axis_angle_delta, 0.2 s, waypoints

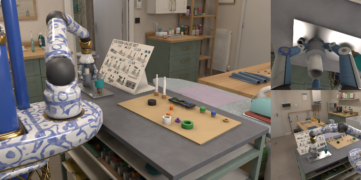R 383 488 69, -1 1 -100, -25 -97 -1, 51, tips 0 -33 146, 28 16 147, -30 18 146. Base. Camera -250 -947 503, 54 78 -32, 82 -57 0

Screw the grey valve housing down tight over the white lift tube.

position: -0.1 0.0 -0.2; rotation: -0.01 0.00 1.00 7.4; gripper: 5.3; thumb: 0.0 -0.1 0.0; index: 0.1 0.1 0.0; middle: -0.1 0.0 0.0
base: 0.0 0.0 0.0
